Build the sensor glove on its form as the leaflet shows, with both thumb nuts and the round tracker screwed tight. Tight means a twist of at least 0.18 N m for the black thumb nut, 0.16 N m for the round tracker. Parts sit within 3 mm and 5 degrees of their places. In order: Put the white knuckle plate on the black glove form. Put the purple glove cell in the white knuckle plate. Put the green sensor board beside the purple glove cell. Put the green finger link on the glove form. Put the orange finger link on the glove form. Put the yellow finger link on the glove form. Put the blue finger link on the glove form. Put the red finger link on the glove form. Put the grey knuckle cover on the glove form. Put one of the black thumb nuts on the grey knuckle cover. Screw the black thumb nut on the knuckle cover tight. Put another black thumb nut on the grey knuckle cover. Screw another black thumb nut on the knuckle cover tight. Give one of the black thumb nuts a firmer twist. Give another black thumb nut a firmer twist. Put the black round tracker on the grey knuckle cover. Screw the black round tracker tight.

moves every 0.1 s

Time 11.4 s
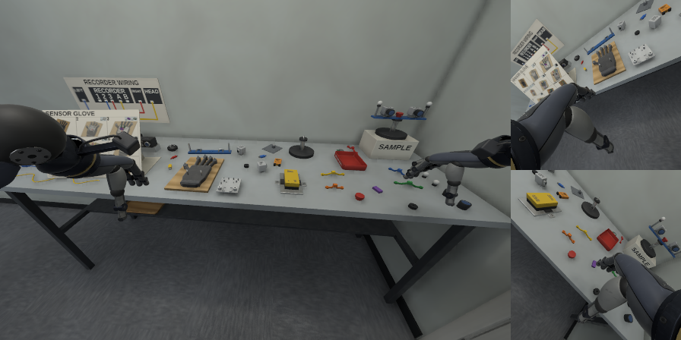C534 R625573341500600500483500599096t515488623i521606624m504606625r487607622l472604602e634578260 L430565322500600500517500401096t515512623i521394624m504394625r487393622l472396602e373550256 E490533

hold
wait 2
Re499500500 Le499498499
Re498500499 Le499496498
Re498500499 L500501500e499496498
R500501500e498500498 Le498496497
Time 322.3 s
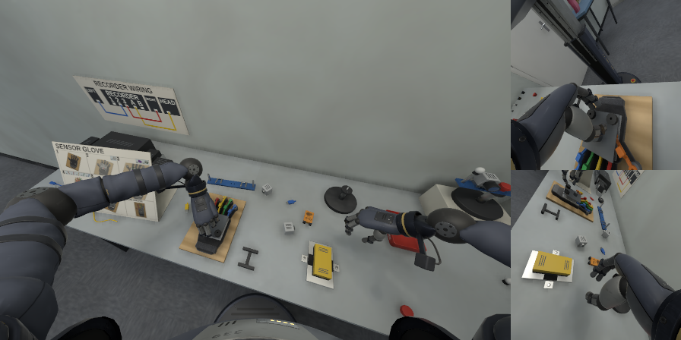C548 R585632300500600500423501564030t515524625i524570625m507570625r490540566l479539560e642546228 L458644312500600499454500589034t515478624i523429625m506428625r490460566l478461560e393575288 E500548

L507500497501459500500e477497477
L507500497501460499500
L507500498500460499500
L507500498500460500500
L507501497501460500500
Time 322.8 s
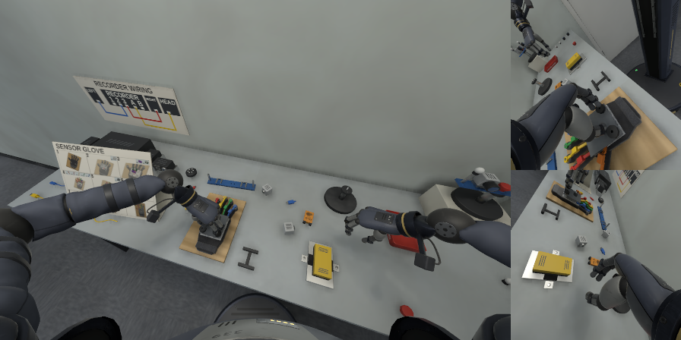C548 R585632300500600500423501564030t515524625i524570625m507570625r490540566l479539560e642546228 L462644311499600499405499531034t515478624i523429625m506428625r490460566l478461560e382574276 E500548

L507501497501461500500
L507501497501463500500
L507502497501464499500e492505482
L508503497501464499500e496519478
L508505497500462500500e502532476
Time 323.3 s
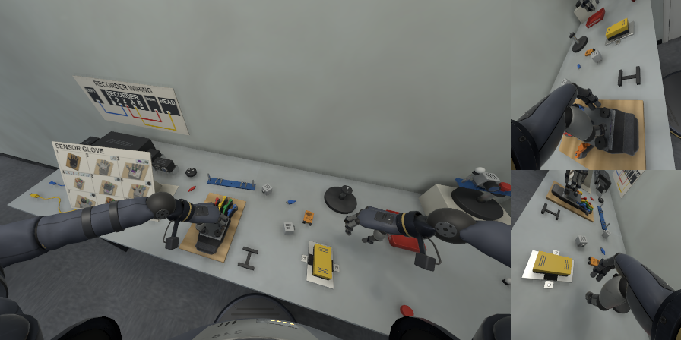C548 R585632300500600500423501564030t515524625i524570625m507570625r490540566l479539560e642546228 L466645310500600499408499461034t515478624i523429625m506428625r490460566l478461560e376576264 E500548

L507506498500461500500e507535479
L504510499501468500500e509528485
L502515500501481500500
L501513500501492500500
hold
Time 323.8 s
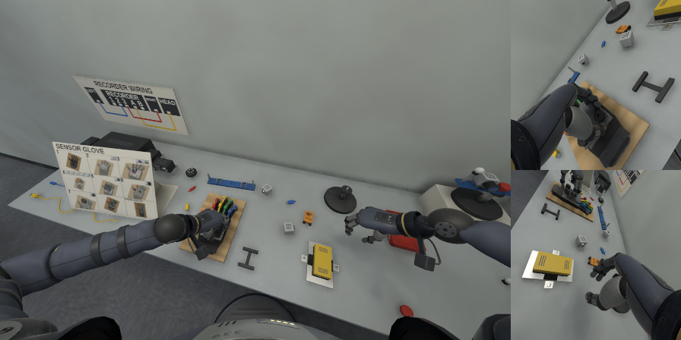C548 R585632300500600500423501564030t515524625i524570625m507570625r490540566l479539560e642546228 L468651309500600500436500423034t515478624i523429625m506428625r490460566l478461560e380589257 E500548

L500501500
hold
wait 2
Lt500496500i500505500m500504500
hold
Lt500496501i500505500m500504501
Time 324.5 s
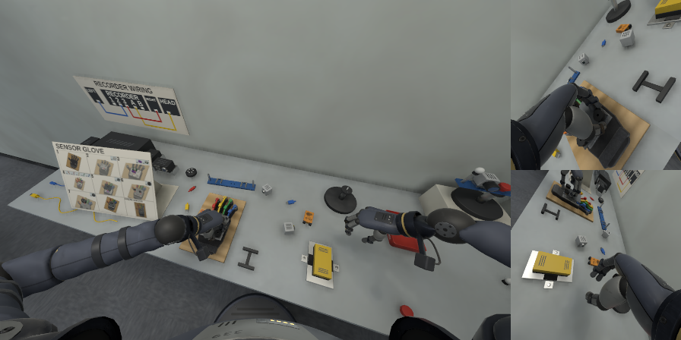C548 R585632300500600500423501564030t515524625i524570625m507570625r490540566l479539560e642546228 L468651309500600500436500423028t516475624i523433626m506431625r490460566l478461560e380589257 E500548

Lt499497501i500505500m500504501
Lt499496500i500505500m500505500
Lt500494500i500506500m500506500
Lt500496500i500501500m500506500
Lt501493498i500504499m500503499
Lt502479493i499510496m499508495r500500498l501499498
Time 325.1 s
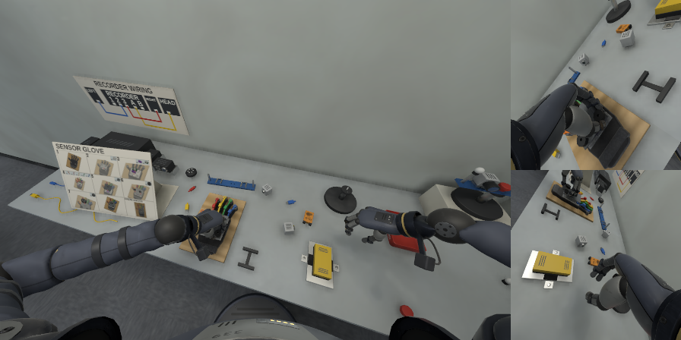C548 R585632300500600500423501564030t515524625i524570625m507570625r490540566l479539560e642546228 L468651309500600500436500423019t515472625i524437626m507437626r490460566l478461560e380589257 E500548

L499501500499502500500t503473490i498514495m499511494r500500497
L500500500499512500500r500500497l501499497
L500500500500522500500i497514495m500512495r500500497
L500500500500527500500r500500497l500500498
L500499500500525500500t499472489i497516495m500513495r500500497l500500498
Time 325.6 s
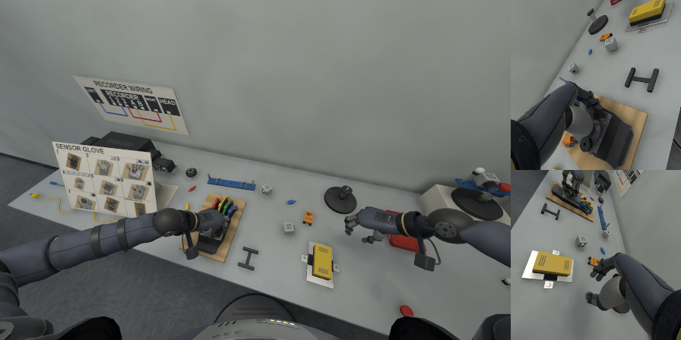C548 R585632300500600500423501564030t515524625i524570625m507570625r490540566l479539560e642546228 L468652309500600500417500444016t519469624i523438625m506439625r490460562l479460556e379584261 E500548

L500499500500515500500t498469486i498518493m499513494r500500497l500500498
L500499499500506500500t496465484i498520492m499513493r500499497l500499498
Li497520492l500499498
Lt494467485r500499498l500499498
L500499500500501500500m501513494r500499498l500499498
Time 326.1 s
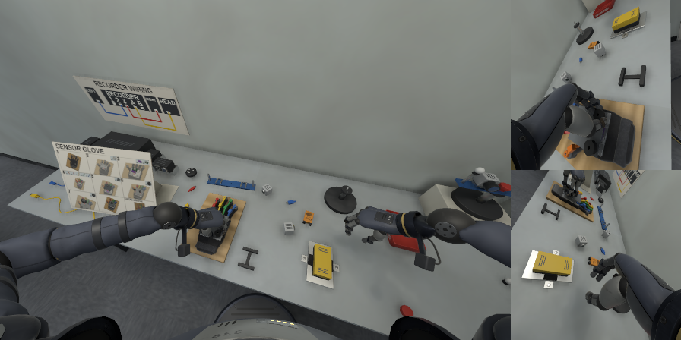C548 R585632300500600500423501564030t515524625i524570625m507570625r490540566l479539560e642546228 L468652309500600499410500456014t521468624i524438626m505440624r490459557l478459552e378582263 E500548

L500499500500507500500
L500499500500513500500t493467485r499499499
L500499500500516500500
L500499501500515500500
L500499502500510499500i497517493m499517492r500499500
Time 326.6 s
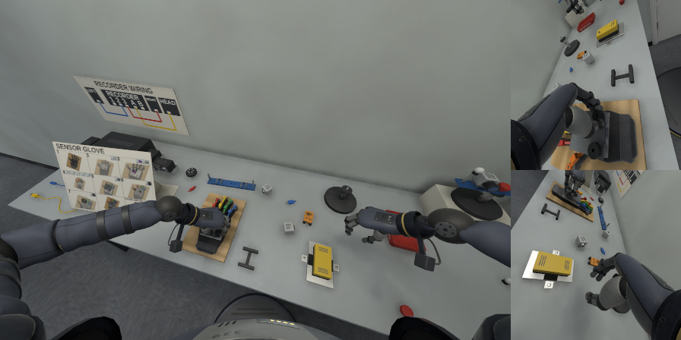C548 R585632301500600500423501564030t515524625i524570625m507570625r490540566l479539560e642546229 L468652309500600499402500478015t513469624i524440625m507437625r490458556l478458551e379580267 E500548

hold
hold
hold
L500499502501507501500t504467485m499519491
L500500502501515501500
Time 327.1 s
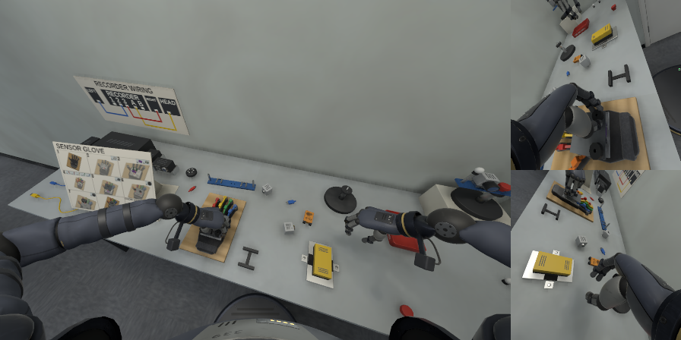C548 R585632301500600500423501564030t515524625i524570625m507570625r490540566l479539560e642546229 L468652309500600500401500487014t510468624i525441625m505437625r490457556l478458551e380580268 E500548

L500499503500518500500
L500499503500517500500t506467485
L501499503500511500500
hold
hold
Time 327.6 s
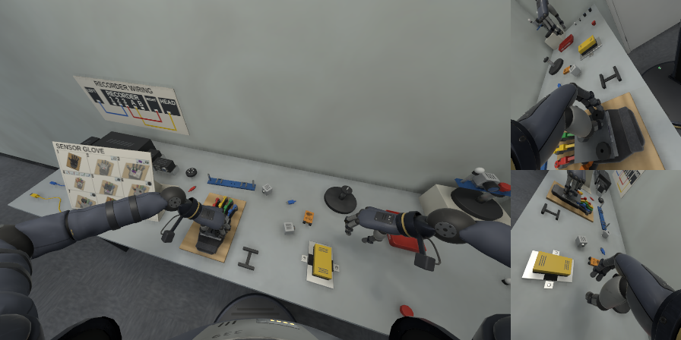C548 R585632301500600500423501564030t515524625i524570625m507570625r490540566l479539560e642546229 L468652309500600499400500507014t512469624i525441625m505437625r490457556l478458551e382580272 E500548

L500499502501521500500t506467485
L500500502501542500500
L501500503500550500500e528503534
L501499502500551500500
L501499501500551501500i495518493
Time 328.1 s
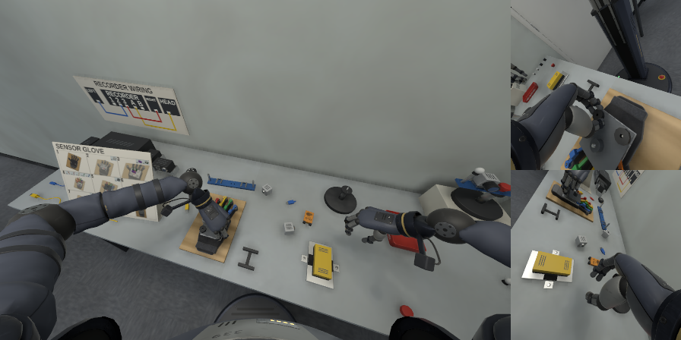C548 R585632300501600500423501564030t515524625i524570625m507570625r490540566l479539560e642546228 L468652309501600500435500576015t516469624i525440625m505438625r490457556l478458551e392582284 E500548

L501499501500547501500
L501499501499529501500
L501499501500510501500
L500499500500502500500t496467485i498521491m501515492
hold
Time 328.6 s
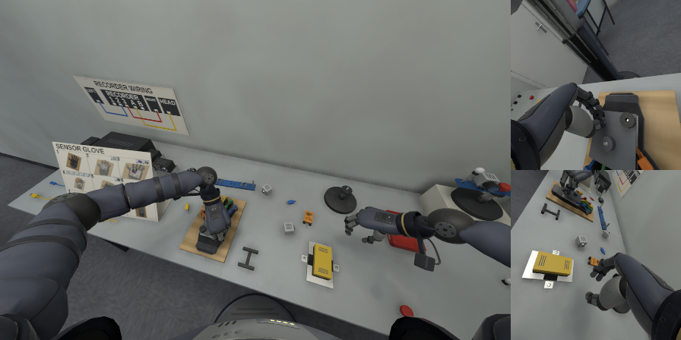C548 R585632300500600500423501564030t515524625i524570625m507570625r490540566l479539560e642546229 L468652309500600499466501594015t519469624i523439626m505439625r490457556l478458551e401583292 E500548

hold
hold
Lt495467485m499515493
hold
L499499500
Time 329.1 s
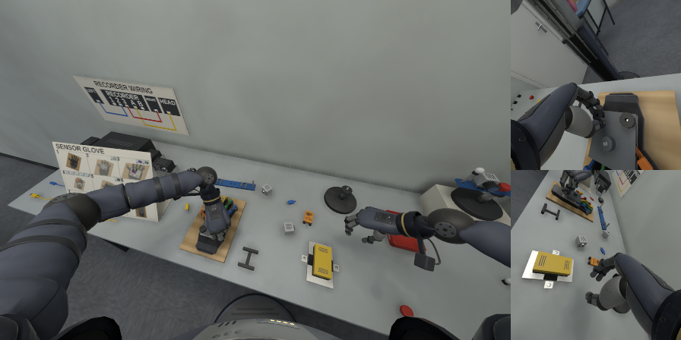C548 R585632300500600500423501564030t515524625i524570625m507570625r490540566l479539560e642546228 L468652309500600499465501594015t518469624i524439626m505438625r490457556l478458551e401583292 E500548

hold
Lt496467485i497519492m500516492
hold
hold
L500498500500507500500
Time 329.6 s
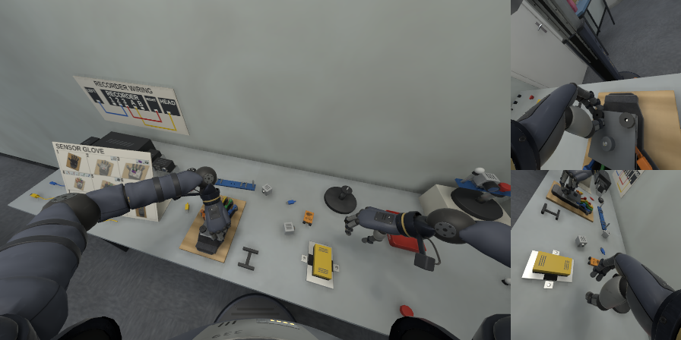C548 R585632300500600500423501564030t515524625i524570625m507570625r490540566l479539560e642546228 L467652309500600499467501594015t516468624i525440625m505438625r490457556l478458551e401583292 E500548

L500498500500514500500e509496509
L501499500500517500500m501518491
L501499500500515500500
L500498500500509501500
Lt497467485m498516492
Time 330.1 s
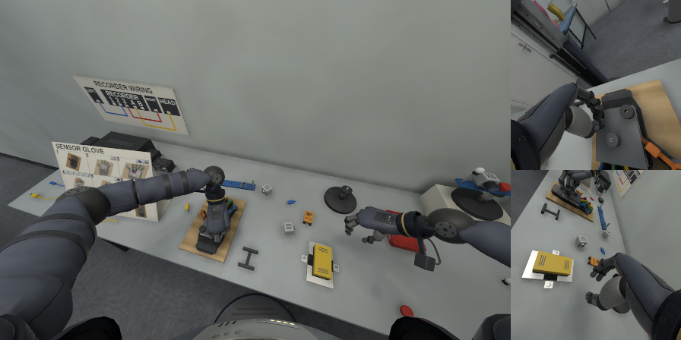C548 R585632300500600500423501564030t515524625i524570625m507570625r490540566l479539560e642546228 L467651309500600499489501599015t515469624i526440625m508437625r490457556l478458551e406582295 E500548

L500499500501501500500
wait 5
L501498500
hold
L501498500500501500500
hold
hold
L501498500500507500500t499467485m499517491
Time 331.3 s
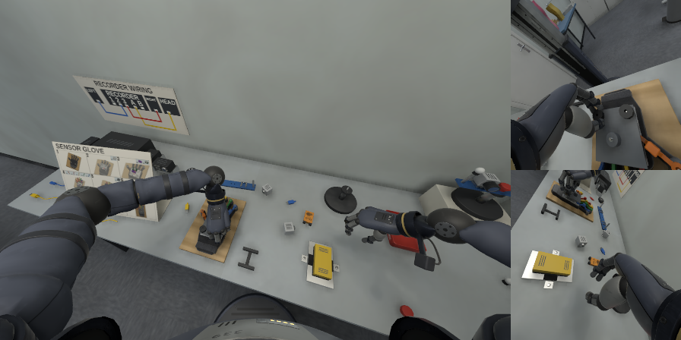C548 R585632300500600500423501564030t515524625i524570625m507570625r490540566l479539560e642546228 L468651309500600500489500599015t515469624i525440625m507437625r490457556l478458551e406582295 E500548

L501498500500514500500
L501498500500517500500
L501498500500516500500
L501498499500510500500
Li495519491m499517492
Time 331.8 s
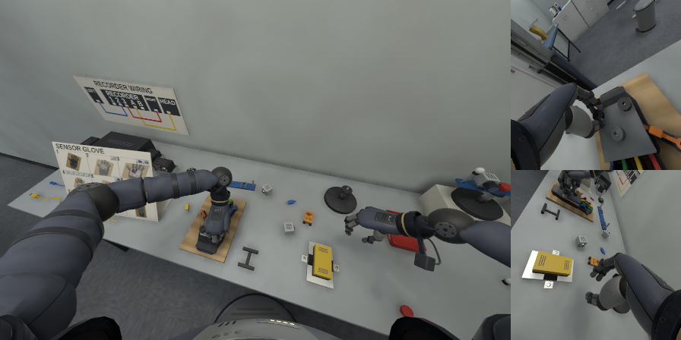C548 R585632300500600500423501564030t515524625i524570625m507570625r490540566l479539560e642546228 L468651309500600499513501599015t516469624i525440625m507438625r490457556l478458551e410581298 E500548

hold
hold
L501498500500507500500
L501498500500514500500
L501498500500517500500
